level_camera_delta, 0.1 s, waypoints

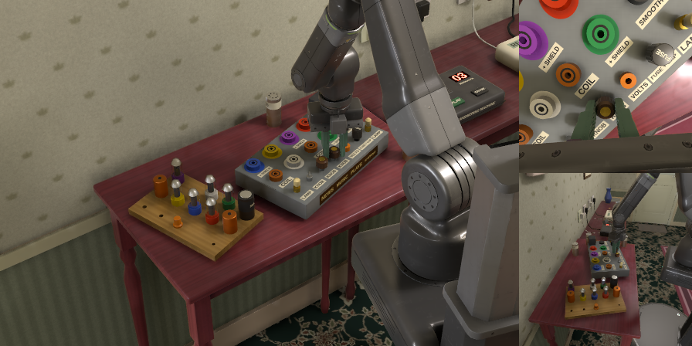R 127 1154 1494, 0 100 0, 99 0 12, 24. Camera 2025, -2 63 78, 100 3 0

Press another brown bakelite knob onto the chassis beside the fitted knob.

R500499500499499500512
